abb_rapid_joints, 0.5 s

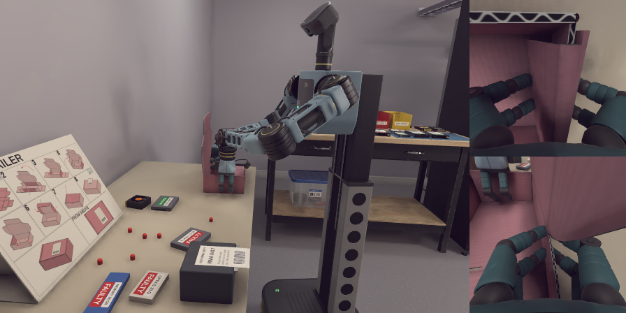R joints 9 46 -26 87 119 -53 -5, 484 -177 51, 32 88 -36, 95 -31 9, 0, tips 18 -7 129, 19 6 128, -19 5 129, -19 -8 128. L joints 57 25 -84 95 58 -86 -27, 420 61 5, 1 4 -100, 12 99 4, 33, tips 19 24 112, 19 -25 114, -19 -23 111, -19 21 110. Torso joints 770. Base. Camera 497 1248 464, -9 -96 -25, -100 8 3
T_ROB_R: MoveAbsJ [8.5,46.2,-25.6,86.7,119.1,-52.7,-5.2], vmax, fine, tool0;
T_ROB_R: g_MoveTo 0.0;
T_ROB_R: Set_thumb [18.3,-7.2,128.8];
T_ROB_R: Set_index [18.6,6.0,128.1];
T_ROB_R: Set_middle [-18.6,5.3,128.8];
T_ROB_R: Set_ring [-18.6,-7.6,128.2];
T_ROB_L: MoveAbsJ [56.8,25.3,-83.6,95.1,58.3,-86.2,-27.4], vmax, fine, tool0;
T_ROB_L: g_MoveTo 33.0;
T_ROB_L: Set_thumb [18.6,24.2,112.1];
T_ROB_L: Set_index [18.6,-25.0,113.7];
T_ROB_L: Set_middle [-18.6,-23.1,110.6];
T_ROB_L: Set_ring [-18.6,21.0,110.3];
Set_torso [770.0];
Set_base [0.0,0.0,0.0];

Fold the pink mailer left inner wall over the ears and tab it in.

T_ROB_R: MoveAbsJ [8.5,46.5,-25.9,87.0,118.3,-52.2,-4.9], vmax, fine, tool0;
T_ROB_R: Set_thumb [17.8,3.3,124.4];
T_ROB_R: Set_index [19.6,-22.0,107.1];
T_ROB_R: Set_middle [-17.6,-20.7,109.8];
T_ROB_R: Set_ring [-17.6,22.2,105.4];
T_ROB_L: MoveAbsJ [56.7,25.5,-83.6,95.0,58.3,-86.4,-27.4], vmax, fine, tool0;
T_ROB_L: g_MoveTo 6.0;
T_ROB_L: Set_thumb [18.6,15.7,104.8];
T_ROB_L: Set_index [18.6,-12.3,103.0];
T_ROB_L: Set_middle [-18.6,-10.7,103.1];
T_ROB_L: Set_ring [-18.6,10.9,103.4];
Set_base [0.0,0.1,0.0];
